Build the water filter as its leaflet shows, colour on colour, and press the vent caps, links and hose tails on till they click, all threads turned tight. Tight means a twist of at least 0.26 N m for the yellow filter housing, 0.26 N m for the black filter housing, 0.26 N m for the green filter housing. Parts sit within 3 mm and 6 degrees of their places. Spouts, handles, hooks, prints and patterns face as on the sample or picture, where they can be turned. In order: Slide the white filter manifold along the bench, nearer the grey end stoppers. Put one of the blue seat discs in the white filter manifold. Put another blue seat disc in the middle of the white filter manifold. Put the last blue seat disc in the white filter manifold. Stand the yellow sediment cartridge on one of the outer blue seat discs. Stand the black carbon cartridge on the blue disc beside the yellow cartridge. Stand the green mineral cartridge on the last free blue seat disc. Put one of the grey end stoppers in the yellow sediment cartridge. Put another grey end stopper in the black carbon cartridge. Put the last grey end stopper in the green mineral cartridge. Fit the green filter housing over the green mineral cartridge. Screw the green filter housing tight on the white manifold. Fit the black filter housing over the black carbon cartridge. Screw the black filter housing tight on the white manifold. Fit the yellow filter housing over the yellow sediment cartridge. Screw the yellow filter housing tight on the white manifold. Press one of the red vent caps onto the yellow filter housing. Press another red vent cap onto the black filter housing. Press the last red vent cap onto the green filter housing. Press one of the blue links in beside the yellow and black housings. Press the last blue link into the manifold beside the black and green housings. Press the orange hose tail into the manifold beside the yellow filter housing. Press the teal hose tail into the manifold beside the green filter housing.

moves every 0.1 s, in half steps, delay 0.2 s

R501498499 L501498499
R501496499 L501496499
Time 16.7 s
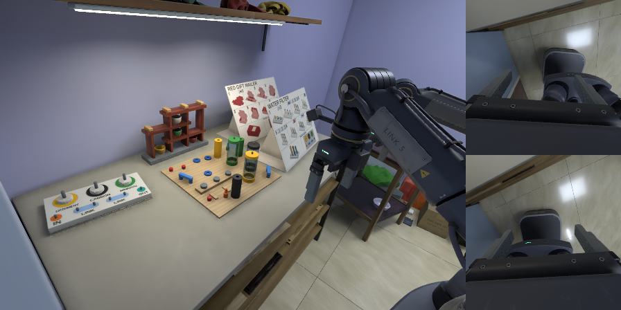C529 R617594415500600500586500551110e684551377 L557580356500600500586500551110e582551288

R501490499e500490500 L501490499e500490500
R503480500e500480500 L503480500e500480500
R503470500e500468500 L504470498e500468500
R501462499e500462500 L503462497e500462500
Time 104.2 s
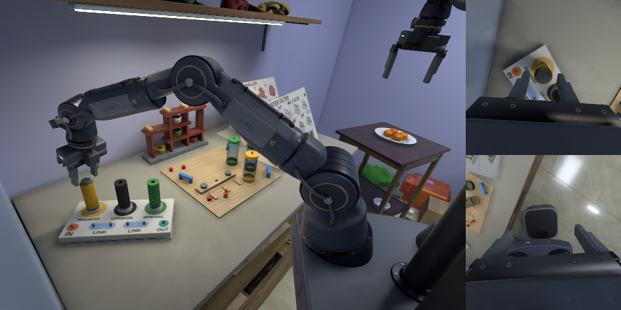C529 R632531438500600500599500487110e661489367 L398611395477597512546500589048e484527375

L585476539497500492500
L606488549496500491500
L615498552494500492500
L618506552494500492500
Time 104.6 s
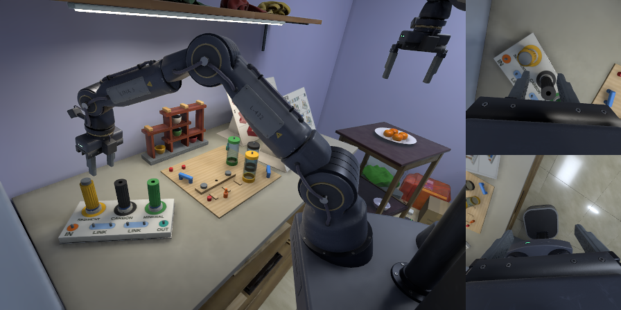C529 R632531438500600500599500487110e661489367 L410606402481598511546500589048e490519377

L621512553495500489500
L618516552495500489500
L615520552496500491500
L619526554496500491500
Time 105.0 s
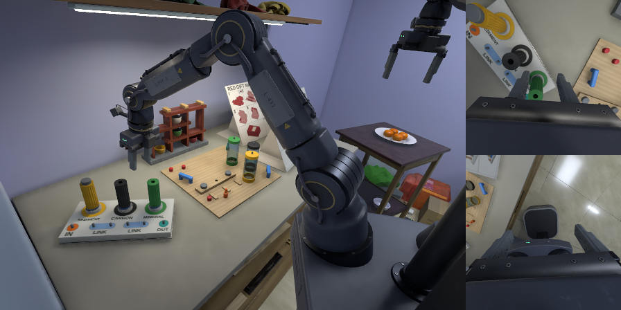C529 R632531438500600500599500487110e661489367 L435608413487599507546500589048e502508381

L617530554496500491500
L614538553495500489500e518500526
L606546549496500491500
L594556542497500492500
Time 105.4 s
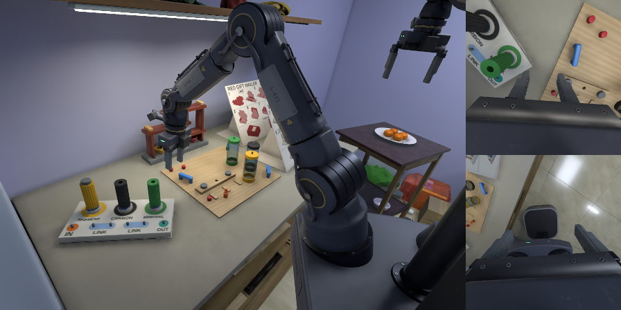C529 R632531438500600500599500487110e661489367 L459614425493600503546500589048e509504385

L581566534495500493500
L557566524497500495500
L536562514
L519548506
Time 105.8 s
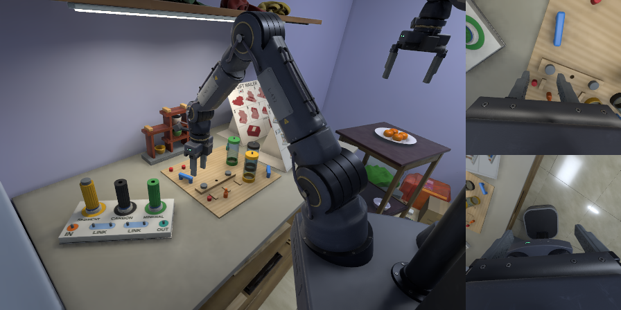C529 R632531438500600500599500487110e661488367 L477627433499600500546501589048e511507393

L508534502
L504520499
hold
hold
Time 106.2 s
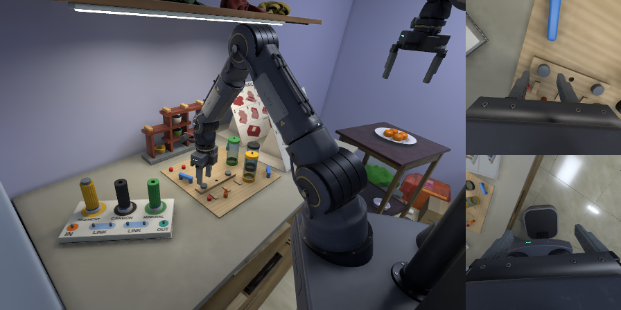C529 R632531438500600500599500487110e661488367 L481636435500600500546501589048e510513400

hold
hold
L502506499
L502514499
L502520499
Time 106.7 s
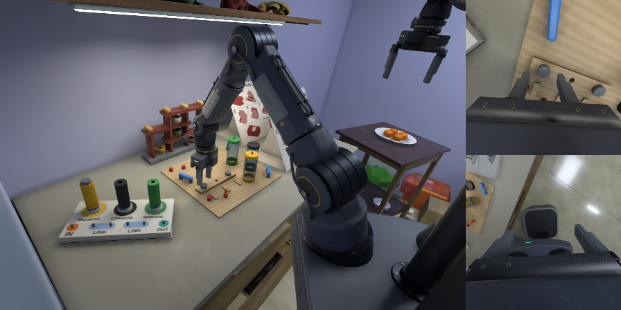C529 R632531438500600500599500487110e661488367 L481637435499600500546500589048e510514400

L502522499501500497500
L502520499
L501512497500500500500
hold
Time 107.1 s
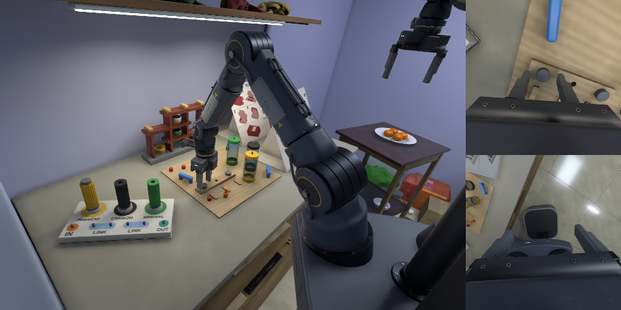C529 R632531438500600500599500487110e661488367 L481642435501600500546500589048e508517402

hold
hold
L502498499500500500467
hold
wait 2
